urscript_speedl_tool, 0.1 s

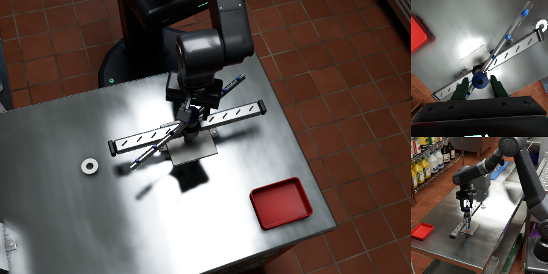R 34 833 446, 0 100 0, -99 0 15, 50. Camera 985, 7 90 42, 100 -8 0

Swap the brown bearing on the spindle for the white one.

speedl(in_tool([0.001, -0.006, 0.003, 0.00, 0.00, 2.06]), a=5)
rq_move(138)
